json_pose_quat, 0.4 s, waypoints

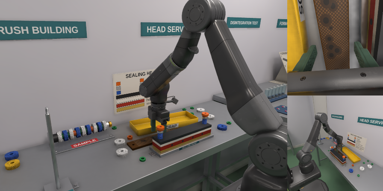R 550 40 815, 0 0 -100, -100 4 0, 72. Base. Camera -174 582 1283, 80 -51 -30, -54 -84 0
{"arm": {"position": [0.550, 0.040, 0.815], "rotation": [0.003, 0.693, -0.721, 0.000], "gripper": 0.072}, "base": [0.000, 0.000, 0.000]}

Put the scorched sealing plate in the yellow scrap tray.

{"arm": {"position": [0.550, 0.041, 0.795], "rotation": [0.002, 0.693, -0.721, 0.000]}}
